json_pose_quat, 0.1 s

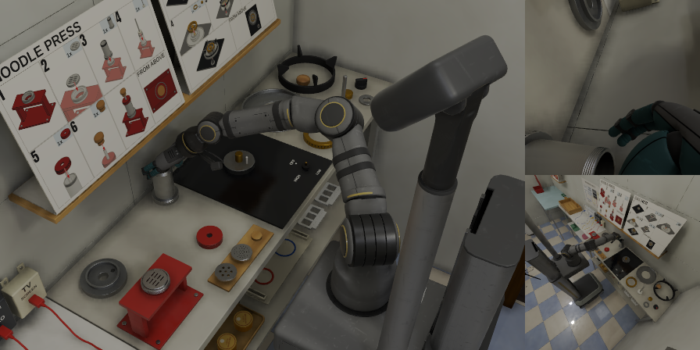R 643 -79 115, 48 -29 -83, 51 86 0, 70, tips 13 -2 104, 18 80 105, 3 80 106. Base. Camera -151 801 1186, 36 -63 -69, -87 -49 0
{"arm": {"position": [0.643, -0.079, 0.115], "rotation": [0.282, 0.253, 0.922, -0.077], "gripper": 0.070, "thumb": [0.013, -0.002, 0.104], "index": [0.018, 0.080, 0.105], "middle": [0.003, 0.080, 0.106]}, "base": [0.000, 0.000, 0.000]}

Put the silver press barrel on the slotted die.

{"arm": {"position": [0.646, -0.080, 0.110], "rotation": [0.281, 0.254, 0.922, -0.076], "thumb": [0.013, -0.002, 0.105], "middle": [0.003, 0.080, 0.105]}}
